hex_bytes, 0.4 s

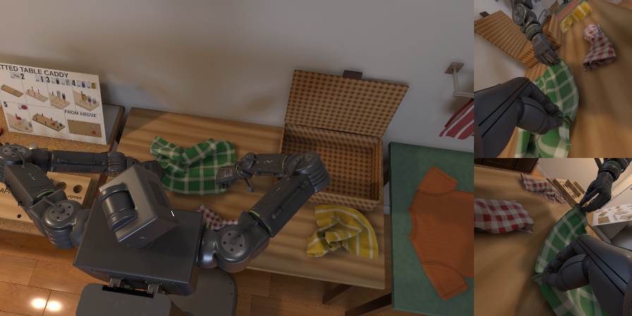R -39 1382 583, -4 100 0, -100 -4 4, 0, tips 13 32 105, 17 42 106, 7 41 106, -10 38 102, -23 40 92. L -281 1334 584, 11 99 2, -97 11 -24, 0, tips 10 -32 105, 17 -40 105, 2 -41 106, -11 -38 102, -24 -40 92. Base. Camera 1420, 1 89 45, 100 -1 0

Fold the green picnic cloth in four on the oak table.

82679E6477517F4873FFF8008008008008008008008008008008008008008008007B978C72E850832970FFF800800800800800800800800800800800800800800800800800800
